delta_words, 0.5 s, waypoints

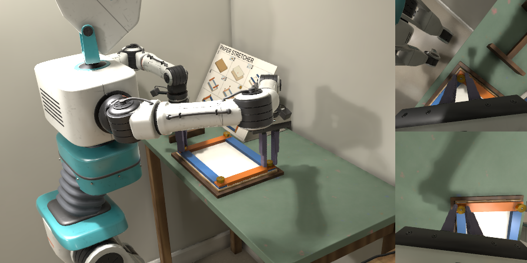R 179 725 1272, 0 100 0, -95 0 -31, 25. L -103 725 1417, 0 100 0, 26 0 97, 24. Base. Camera 771, -3 43 90, 100 7 0

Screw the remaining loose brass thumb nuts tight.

R right 1 tipaway 0 open 13 L right 0 tipaway 0 open 17 B500500500
